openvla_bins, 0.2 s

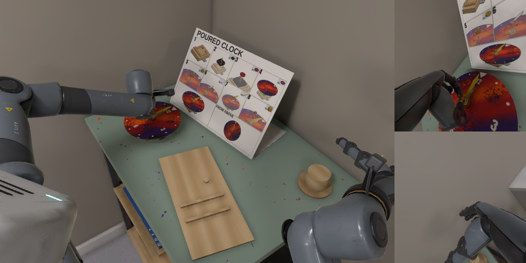R 324 34 591, 6 -55 83, 98 20 7, 96, tips 17 -13 122, 29 106 123, 6 107 125, -18 107 121. L -162 -62 1118, 0 74 68, 16 67 -73, 1, tips 18 -33 107, 25 -56 109, 6 -44 68, -13 -41 60. Camera 783, -1 -73 -68

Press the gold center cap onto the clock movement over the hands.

128 128 128 128 128 128 255 128 128 128 128 128 128 128 128 128 128 128 128 129 128 129 128 128 128 0 128 128 128 128 128 128 128 127 127 128 127 127
